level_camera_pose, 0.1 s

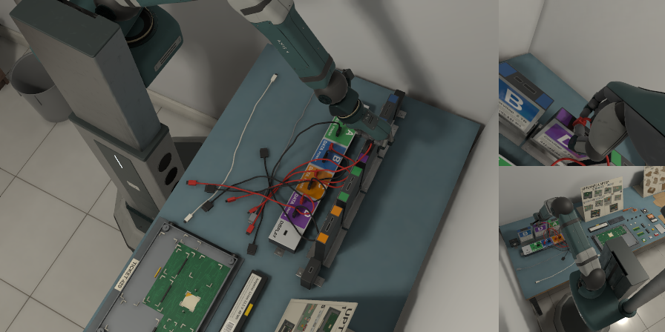R 217 1277 695, 3 100 5, 88 0 -48, 4, tips 17 33 107, 18 60 108, 6 44 72. Base. Camera 1431, -7 89 45, 100 7 0
R554819424503600505588500452004t500500500i500500500m500500500 B500500500

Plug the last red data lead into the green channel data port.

R554820424503600505588500452001t501501500i501494500m500500502
